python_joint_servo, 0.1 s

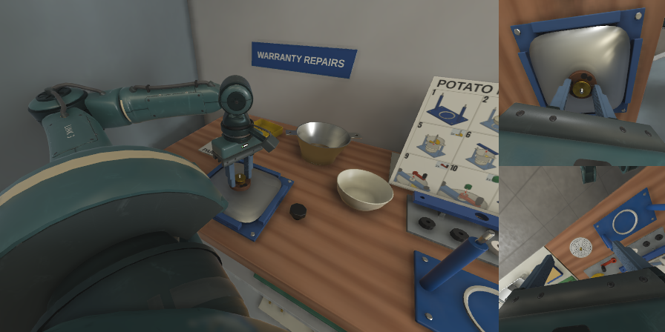R joints 119 49 -86 92 -68 115 -131, 432 -258 1054, 0 0 -100, 0 100 0, 110. L joints 78 100 -71 130 96 -94 124, 285 404 852, 1 0 -100, -100 -6 -1, 41. Torso joints 248. Base. Head 55 38. Camera 79 71 1189, 46 65 -61, 82 -58 0
right.servo_j([2.077, 0.850, -1.496, 1.608, -1.192, 2.001, -2.286])
right.gripper.move(0.110)
left.servo_j([1.361, 1.753, -1.240, 2.273, 1.674, -1.635, 2.162])
left.gripper.move(0.041)
torso.move(0.248)
base.move(0.000, 0.000, 0.000)
head.move(0.956, 0.656)

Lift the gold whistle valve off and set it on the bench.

right.servo_j([2.078, 0.850, -1.496, 1.607, -1.192, 2.001, -2.286])
left.servo_j([1.362, 1.753, -1.240, 2.274, 1.674, -1.635, 2.162])
left.gripper.move(0.001)
head.move(0.955, 0.656)
